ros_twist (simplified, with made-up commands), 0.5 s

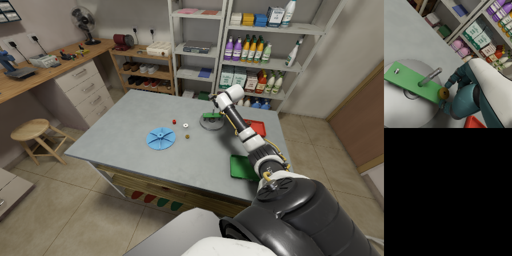R 513 -558 922, -1 -1 -100, 82 -57 0, 14, tips 13 27 124, 15 66 125, 7 45 63, -10 41 57, -22 42 51. Base. Head -33 45. Camera 73 -50 1460, 57 -38 -73, -54 -84 1

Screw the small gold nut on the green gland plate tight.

twist: {linear: {x: 0.000, y: 0.000, z: -0.003}, angular: {x: 0.00, y: 0.00, z: 1.58}}
gripper: {position: 0.016}
thumb: {thumb_x: 0.004, thumb_y: -0.004, thumb_z: 0.000}
index: {index_x: 0.000, index_y: 0.002, index_z: 0.000}
middle: {middle_x: 0.000, middle_y: -0.003, middle_z: 0.020}
ring: {ring_x: 0.000, ring_y: -0.004, ring_z: 0.014}
little: {little_x: -0.001, little_y: -0.003, little_z: 0.011}
cmd_vel: {linear: {x: 0.000, y: 0.000}, angular: {z: 0.000}}
head: {pan: 0.00, tilt: 0.00}
